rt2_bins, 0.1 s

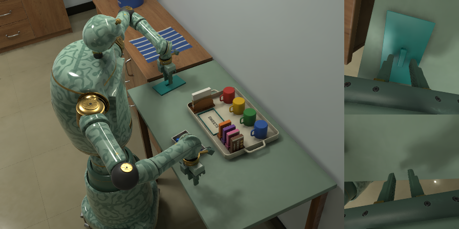R 447 -316 847, 0 0 -100, 61 -79 1, 27. L 310 367 839, 0 0 -100, 61 -80 0, 34. Base. Camera 526 -1292 2110, -10 73 -67, 99 4 -10

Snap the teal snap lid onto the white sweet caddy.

0 128 128 128 128 128 128 193 128 128 124 128 128 128 177 128 128 128
